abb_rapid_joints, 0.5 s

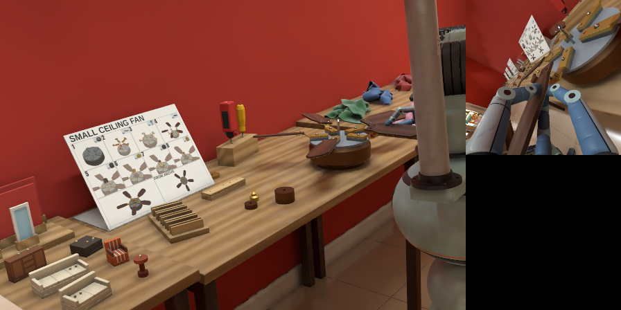R joints 70 82 54 67 104 28, 361 -427 138, 69 71 -15, 0 -20 -98, 0, tips 0 -11 145, 3 4 145, -6 4 144. Torso joints 314. Base. Camera -493 1152 617, 68 -68 -29, -73 -68 -11
MoveAbsJ [70.3,82.0,54.1,67.2,103.5,28.4], vmax, fine, tool0;
g_MoveTo 0.0;
Set_thumb [0.0,-11.2,144.6];
Set_index [3.5,3.8,145.2];
Set_middle [-5.6,4.0,143.9];
Set_torso [313.7];
Set_base [0.0,0.0,0.0];

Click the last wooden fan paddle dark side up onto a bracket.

MoveAbsJ [70.3,80.2,57.3,65.8,99.4,27.2], vmax, fine, tool0;
g_MoveTo 48.3;
Set_thumb [0.0,22.7,117.5];
Set_index [-32.9,-19.1,98.8];
Set_middle [31.4,-18.1,100.8];
Set_base [-0.1,0.0,0.0];
